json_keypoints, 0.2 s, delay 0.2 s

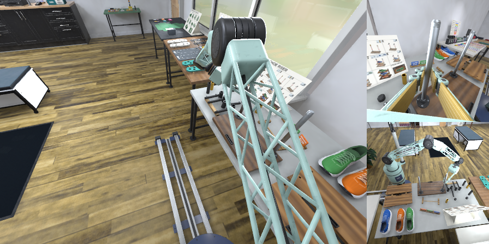R 833 370 232, 16 -91 -40, -99 -17 0, 20. Base. Head 37 48. Camera 43 258 731, 53 41 -74, 61 -80 0
{"arm": {"points": [814.2, 479.0, 279.5, 852.4, 373.7, 232.1, 813.2, 367.0, 232.0]}, "base": [0.0, 0.0, 0.000], "head": [0.651, 0.836]}

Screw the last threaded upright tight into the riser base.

{"arm": {"points": [813.8, 478.7, 274.1, 842.2, 371.7, 226.7, 822.5, 368.3, 226.7]}, "base": [0.0, 0.1, 0.000], "head": [0.649, 0.837]}
